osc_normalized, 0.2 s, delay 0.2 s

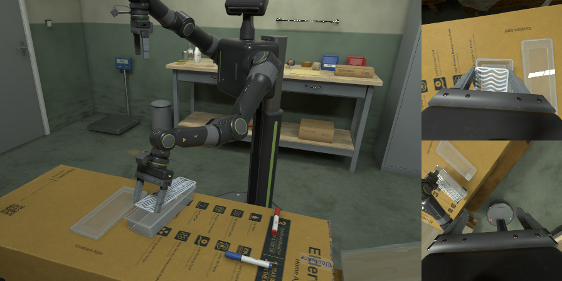R 594 108 1243, 0 0 -100, 0 -100 0, 110. L 706 499 838, 36 22 -91, 53 -85 0, 77. Camera 891 1292 1388, -42 -82 -39, -90 44 2

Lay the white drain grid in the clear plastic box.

[0.000, 0.000, 0.000, 0.000, 0.000, 0.000, -1.00, 0.006, -0.002, -0.001, 0.001, -0.005, 0.013, -0.22]
